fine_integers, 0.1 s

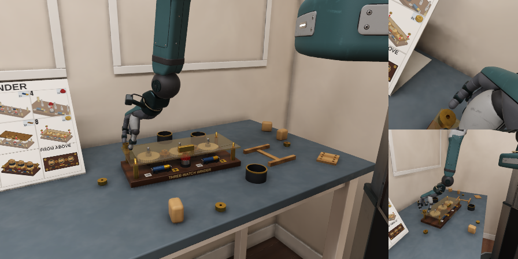R 591 -200 85, 25 20 -95, 70 -71 3, 20, tips 12 23 124, 16 72 125, 7 43 69. Base. Camera 197 525 385, 23 -92 -31, -97 -25 1
59109,-20043,8532,-27871,-11458,-4712,1974,1186,2272,12372,1551,7178,12505,664,4315,6856,0,0,0

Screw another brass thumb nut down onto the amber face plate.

59192,-19648,10212,-27814,-11878,-4461,1987,1367,2245,12391,1530,7099,12541,665,4295,7275,2,0,-2
